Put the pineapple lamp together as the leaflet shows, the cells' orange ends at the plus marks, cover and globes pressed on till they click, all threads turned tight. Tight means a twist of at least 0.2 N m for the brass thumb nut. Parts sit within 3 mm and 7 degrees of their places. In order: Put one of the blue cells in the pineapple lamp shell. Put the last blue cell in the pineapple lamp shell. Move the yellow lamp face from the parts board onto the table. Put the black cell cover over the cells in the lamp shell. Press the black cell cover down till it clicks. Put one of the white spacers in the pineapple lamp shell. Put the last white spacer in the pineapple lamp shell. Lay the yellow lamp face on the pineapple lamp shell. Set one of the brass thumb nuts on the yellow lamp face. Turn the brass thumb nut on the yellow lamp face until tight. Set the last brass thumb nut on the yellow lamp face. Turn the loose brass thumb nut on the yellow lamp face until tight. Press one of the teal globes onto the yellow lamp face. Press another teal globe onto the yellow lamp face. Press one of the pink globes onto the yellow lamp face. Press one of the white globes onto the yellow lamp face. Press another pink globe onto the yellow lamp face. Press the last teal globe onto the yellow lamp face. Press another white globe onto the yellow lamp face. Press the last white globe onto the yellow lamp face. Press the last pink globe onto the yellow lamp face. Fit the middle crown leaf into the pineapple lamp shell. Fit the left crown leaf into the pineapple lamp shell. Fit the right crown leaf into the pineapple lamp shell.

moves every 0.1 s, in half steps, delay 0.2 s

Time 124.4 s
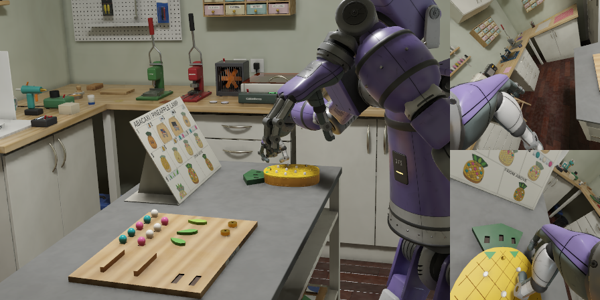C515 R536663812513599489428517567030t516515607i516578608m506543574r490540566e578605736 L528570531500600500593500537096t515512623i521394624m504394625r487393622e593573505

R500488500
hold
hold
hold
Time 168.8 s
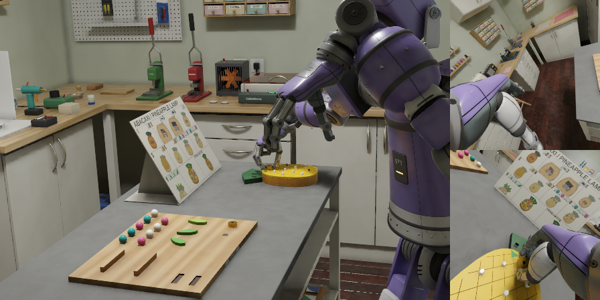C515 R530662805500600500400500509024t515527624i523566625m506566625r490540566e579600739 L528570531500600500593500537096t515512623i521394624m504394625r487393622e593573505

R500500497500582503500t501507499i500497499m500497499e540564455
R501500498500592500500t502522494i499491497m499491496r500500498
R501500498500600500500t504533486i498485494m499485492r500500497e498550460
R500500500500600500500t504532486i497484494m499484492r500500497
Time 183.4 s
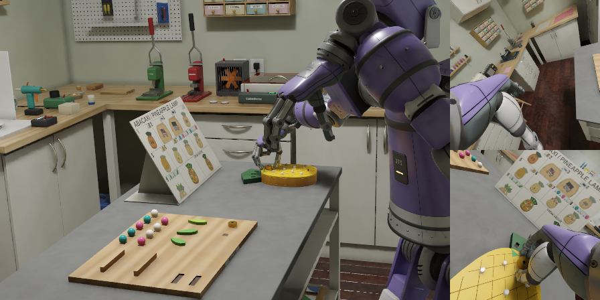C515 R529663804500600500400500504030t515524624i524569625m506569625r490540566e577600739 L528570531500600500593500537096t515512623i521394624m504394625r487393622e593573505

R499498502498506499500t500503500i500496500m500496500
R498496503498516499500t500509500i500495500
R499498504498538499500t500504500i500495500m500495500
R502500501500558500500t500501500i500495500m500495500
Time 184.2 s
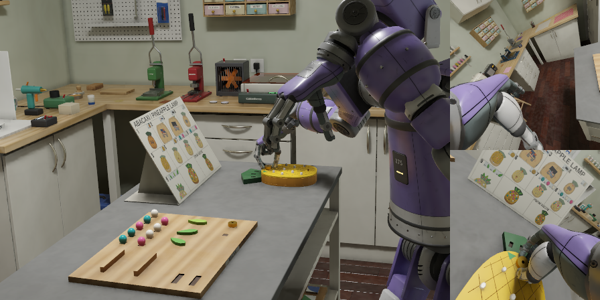C515 R529662805501600500408501539021t514527624i524563626m506563625r490540566e588609734 L528570531500600500593500537096t515512623i521394624m504394625r487393622e593573505

R498500499502604501500t504530487r500500497
R499500502500602500500t505530487r500500497
R499500502500604500500t505529488
R500500500501604498500t505527489i497485495m500487494r500500497
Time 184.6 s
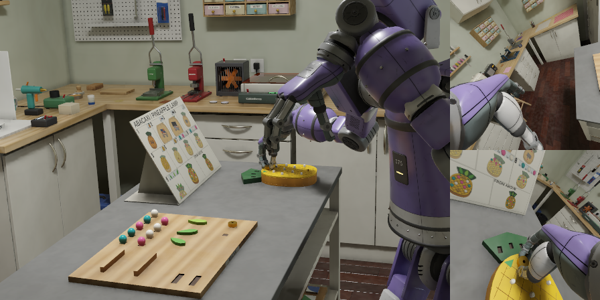C515 R530663804500600500454500589015t514532623i524563625m505563624r490540562e591618727 L528570531500600500593500537096t515512623i521394624m504394625r487393622e593573505

R500500500500604497500t505526490i497486495m500488495
R500500500498604499500t505524491i497487495m501489495r500501497
R500500500498600499500t504522492i498488496m501490496
R501500498500584497500t504521493
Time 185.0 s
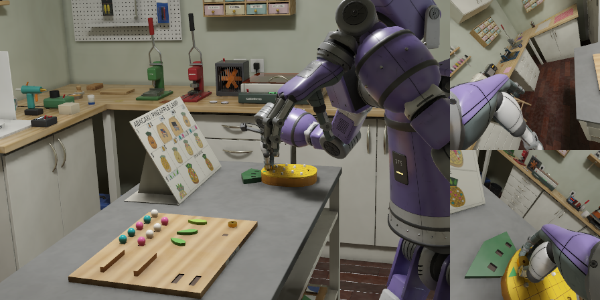C515 R529663804500600500517500599015t514532623i524563625m505562624r490540559e575620725 L528570531500600500593500537096t515512623i521394624m504394625r487393622e593573505

R500500497500564497500t504521493i498489496r500501499
R498500499498554499500t504520493m500490496
R500500500500548500500t504519493r500502499
R501500498500532500500
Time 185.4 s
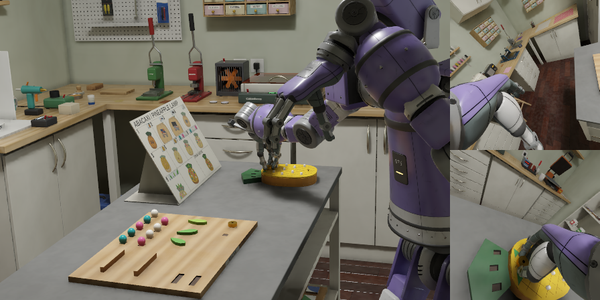C515 R529663804500600500575500566016t514532624i525563625m506563625r490541557e557611728 L528570531500600500593500537096t515512623i521394624m504394625r487393622e593573505

Rt504520493
Rt504522492i497488496m500489495
Ri497487496
Rt503517495i498490497m500492497
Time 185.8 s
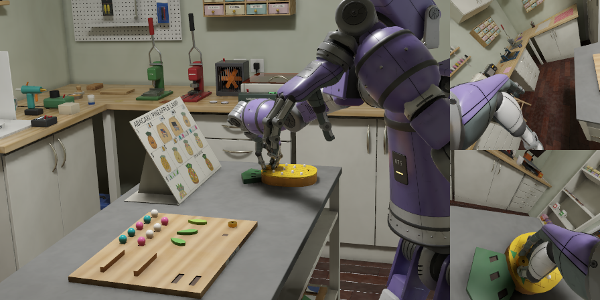C515 R529663804500600500589500546016t515532624i525563625m506563625r490543556e548601730 L528570531500600500593500537096t515512623i521394624m504394625r487393622e593573505

R500500500498494499500t501506499i499497499m500497499
R500500500500486500500t500499500i500501500m500501500
R500500500500464500500t500499500i500501500m500501500
R500500500500444500500t500498500i500501500m500502500
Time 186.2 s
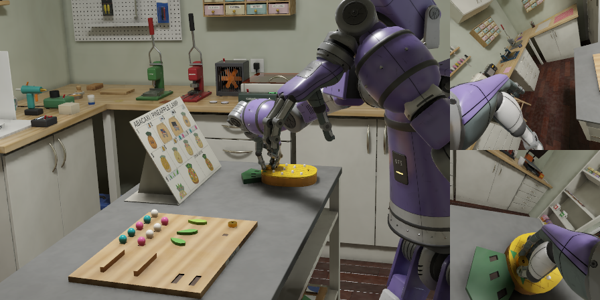C515 R529663804500600500587500549018t515531624i525564625m506563625r490543556e548601730 L528570531500600500593500537096t515512623i521394624m504394625r487393622e593573505

R500500500500432500500t499498500i500502500m500502500
R500500500500420500500t499497500i500504500m500503500
R500500500500402500500e605544489
R502500501499386502500t500498500r500499502
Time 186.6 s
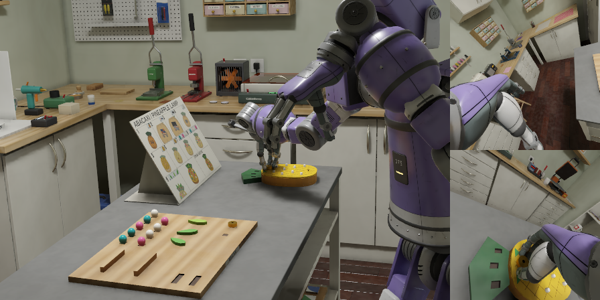C515 R529663804500600500567500574022t515528624i525566625m506566625r490543556e561614727 L528570531500600500593500537096t515512623i521394624m504394625r487393622e593573505

R502498501499382502500t500498500i499500500m500501500r500499505
R502498501499380502500i499500500m500501500r500499505
R499498502499384502500r500499505
R499498502500390503500t501499500r500499505
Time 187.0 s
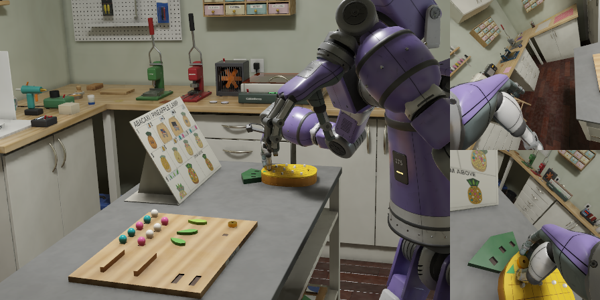C515 R529662804501600500486501599028t514526624i524569625m506568625r490542559e582621725 L528570531500600500593500537096t515512623i521394624m504394625r487393622e593573505

R500498503500396503500r500499504
R500498503498402503500r500499503
R498498503498418503500
R498498503499434502500
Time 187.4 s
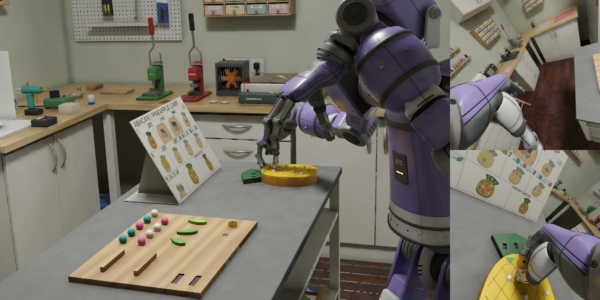C515 R530662804502600500420501561029t515524624i524569625m506569625r490541565e593614730 L528570531500600500593500537096t515512623i521394624m504394625r487393622e593573505

R499500502500442500500
R499500502500444500500
R498500499499460502500
R498498499
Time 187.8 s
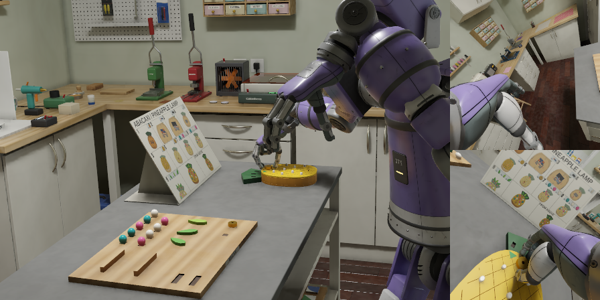C515 R529662805501600500401501517029t515524624i524569625m506569625r490540566e584605737 L528570531500600500593500537096t515512623i521394624m504394625r487393622e593573505

R501500498501496498500
hold
R502500501
hold
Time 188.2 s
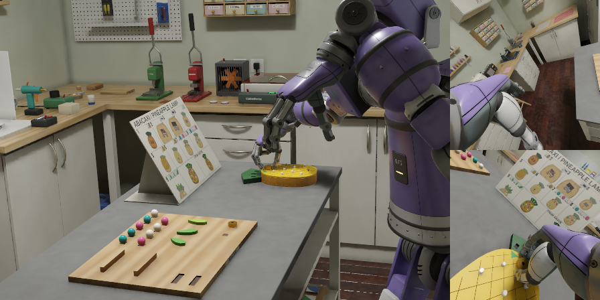C515 R529662805500600500400500504029t515524624i524569625m506569625r490540566e576598740 L528570531500600500593500537096t515512623i521394624m504394625r487393622e593573505

hold
Ri500499500m500499500
R500500500499500502500t500504500i500495500m500495500
R499502502
Rt500504500i500495500m500495500
